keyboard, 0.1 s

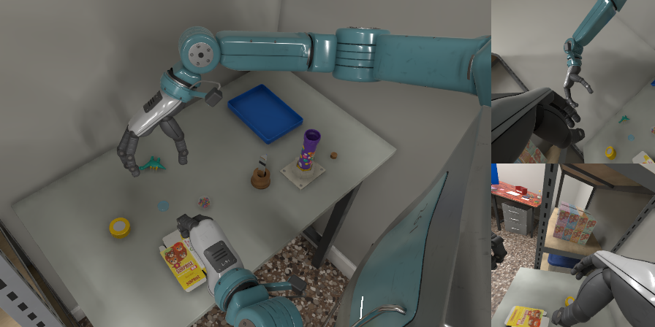R -122 650 493, 12 94 -31, -96 3 -29, 73, tips 15 3 124, 21 90 125, 4 91 125. L -44 663 347, -36 79 50, 47 62 -63, 13, tips 15 -33 124, 21 -61 125, 4 -61 125. Base. Camera 940, 5 79 61, 100 -6 0

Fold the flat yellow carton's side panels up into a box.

R> f1 L> f1
